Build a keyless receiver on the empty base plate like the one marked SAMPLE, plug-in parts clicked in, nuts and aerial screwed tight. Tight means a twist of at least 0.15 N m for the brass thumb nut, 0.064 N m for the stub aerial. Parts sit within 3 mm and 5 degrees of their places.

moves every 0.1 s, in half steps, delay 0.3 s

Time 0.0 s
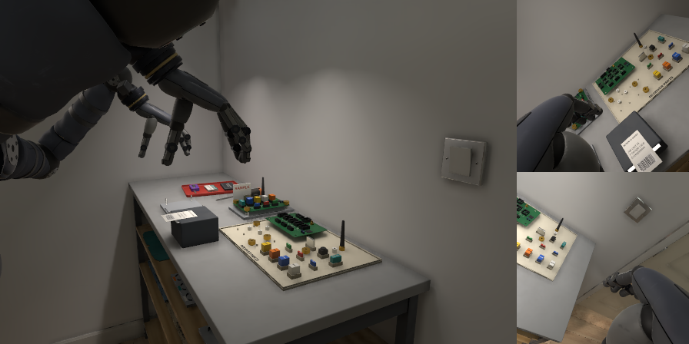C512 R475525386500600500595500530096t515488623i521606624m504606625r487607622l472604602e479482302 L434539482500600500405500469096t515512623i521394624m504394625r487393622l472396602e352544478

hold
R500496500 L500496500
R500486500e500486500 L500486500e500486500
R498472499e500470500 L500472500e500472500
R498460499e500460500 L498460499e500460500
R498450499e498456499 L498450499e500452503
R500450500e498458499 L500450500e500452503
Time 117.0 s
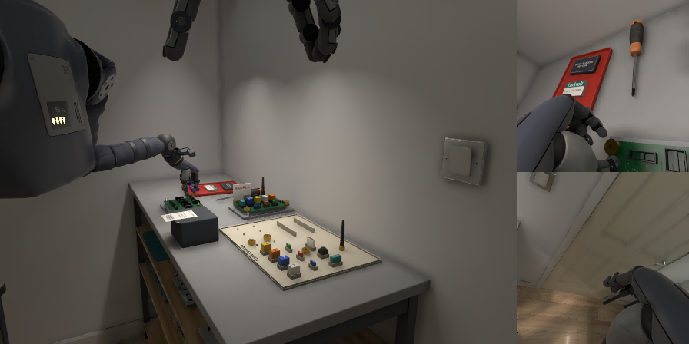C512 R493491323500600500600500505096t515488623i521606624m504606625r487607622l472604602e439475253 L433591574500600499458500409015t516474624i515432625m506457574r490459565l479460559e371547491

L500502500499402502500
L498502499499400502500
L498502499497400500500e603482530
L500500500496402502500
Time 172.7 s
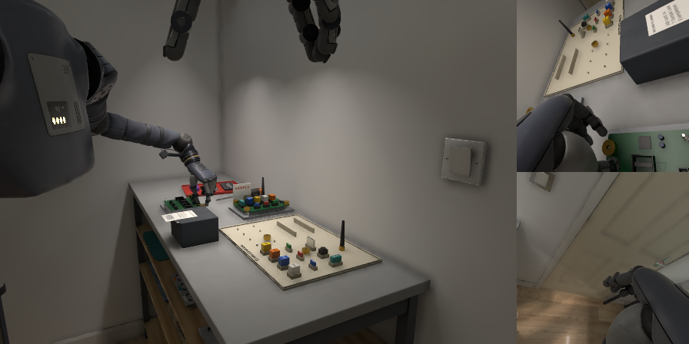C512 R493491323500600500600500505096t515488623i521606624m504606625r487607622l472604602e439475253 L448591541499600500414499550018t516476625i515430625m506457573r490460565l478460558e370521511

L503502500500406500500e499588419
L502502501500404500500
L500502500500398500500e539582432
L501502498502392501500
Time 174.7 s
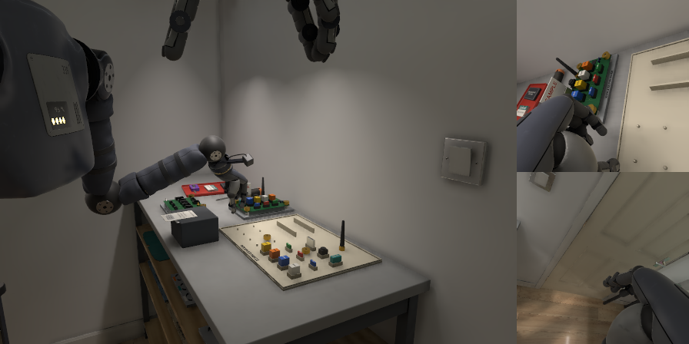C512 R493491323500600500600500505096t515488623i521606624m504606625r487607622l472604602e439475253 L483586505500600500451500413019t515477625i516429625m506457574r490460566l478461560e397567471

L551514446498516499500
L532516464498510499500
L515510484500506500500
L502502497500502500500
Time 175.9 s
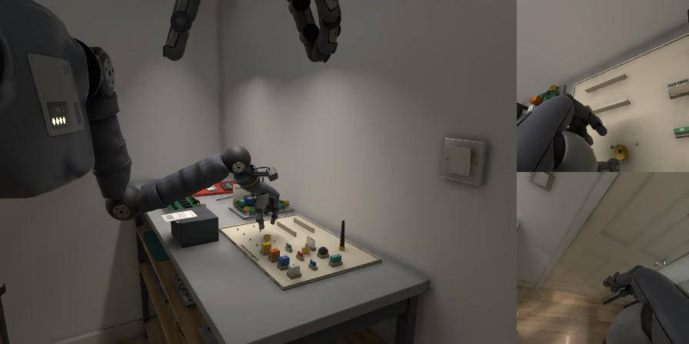C512 R493491323500600500600500505096t515488623i521606624m504606625r487607622l472604602e439475253 L503591483500600500433500425019t515477625i516429625m506457574r490460566l478461560e410569466

L500520500e492498504
L500510500
hold
hold
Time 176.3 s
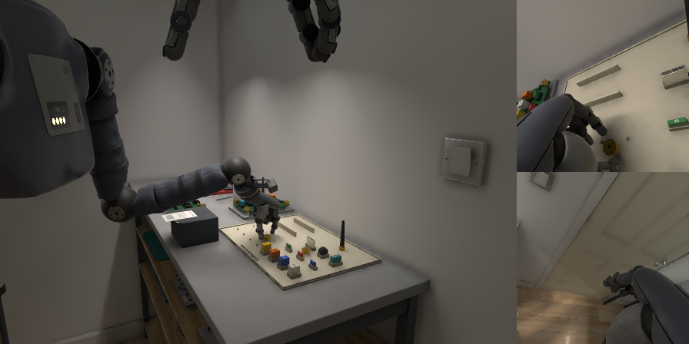C512 R493491323500600500600500505096t515488623i521606624m504606625r487607622l472604602e439475253 L503598483500600500433500425019t515477625i516429625m506457574r490460566l478461560e408569464

Lt500494500i499504500
hold
Lt500494500i500504500
Lt500494500i500505500
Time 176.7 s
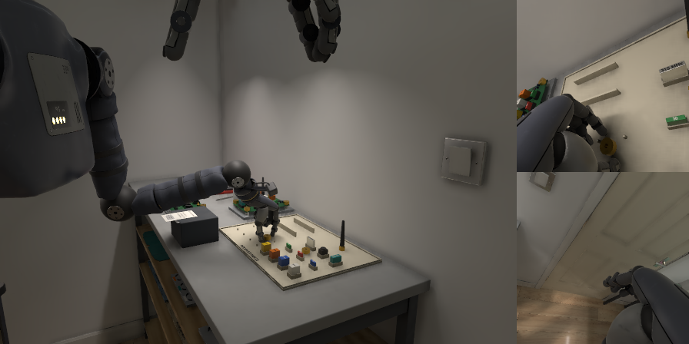C512 R493491323500600500600500505096t515488623i521606624m504606625r487607622l472604602e439475253 L503599483500600500433500425019t515477625i515429625m506457574r490460566l478461560e408569465

Li500505500
Lt500495500i500505500
Lt500496499i500503499
Lt501490497i502509498m500500498r500500498l501499498
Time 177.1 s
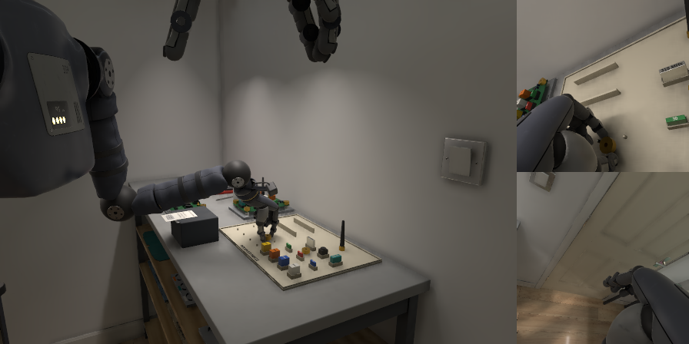C512 R493491323500600500600500505096t515488623i521606624m504606625r487607622l472604602e439475253 L503599483500600500433500425009t515469625i515434625m506457574r490460566l478461560e408569465

Lt501485494i502514495m500500497r500500497
Lt501485495i502516495m500500497l501499497
Lt501484495i502517495m500500497r500500497
Lm500500497r500500497l501500498
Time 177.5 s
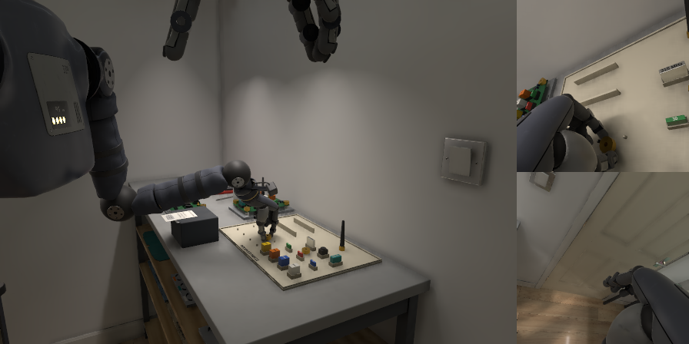C512 R493491323500600500600500505096t515488623i521606624m504606625r487607622l472604602e439475253 L503599483500600500433500425005t515467624i515436626m506457573r490460564l479461558e408569465

Lm500500497l500500498
Lm500500497r500500497l500500498
hold
L499488502m500500497r500499497l500499498
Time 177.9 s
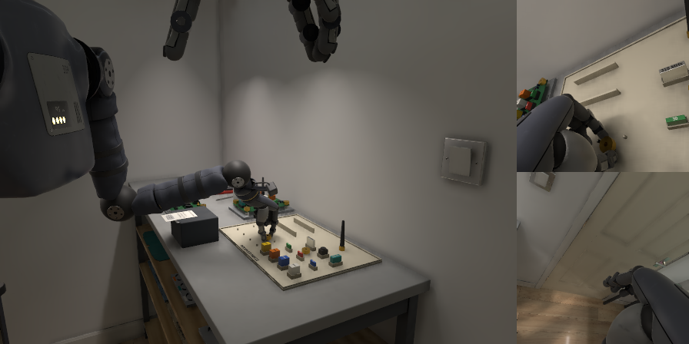C512 R493491323500600500600500505096t515488623i521606624m504606625r487607622l472604602e439475253 L503599483500600500433500425005t515467624i515437626m506457569r490460561l479460555e408569465

L499470502
L488450509500496500500m500500497r500499498l500499498
L467434520500488500500
L446432532500480500500
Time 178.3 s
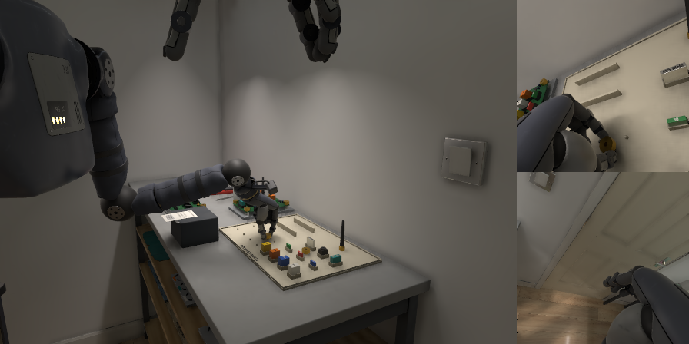C512 R493491323500600500600500505096t515488623i521606624m504606625r487607622l472604602e439475253 L503597483500600500434500425005t515467624i515436626m507457566r490459558l478460553e408569465

L430442542500474500500m500499499r500499499l500499499
L420456550500470500500
L415468553499466502500
L413478555499466502500m500499499r499499499e455496503
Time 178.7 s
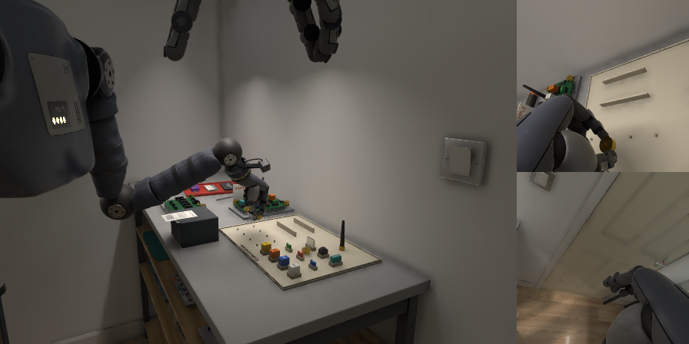C512 R493491323500600500600500505096t515488623i521606624m504606625r487607622l472604602e439475253 L495584488501600500442500418005t515467624i515436626m507457564r490459557l478459552e407568466

L412486556502466501500e450496503
L411490555502466501500e450496497
L409494554499466502500e453496492
L411500555499466502500e454494488
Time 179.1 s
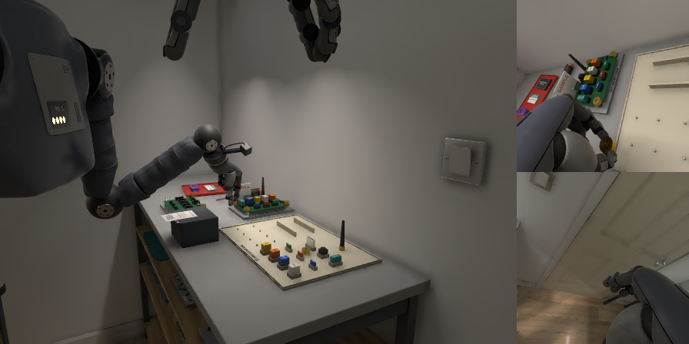C512 R493491323500600500600500505096t515488623i521606624m504606625r487607622l472604602e439475253 L473577502501600500467500406006t515467624i515436626m507455563r490458556l478458551e395568467

L411506555502466501500e456494485
L412510556502466501500e458494483
L413518555502466501500e462494481
L416528552500468500500e452486491
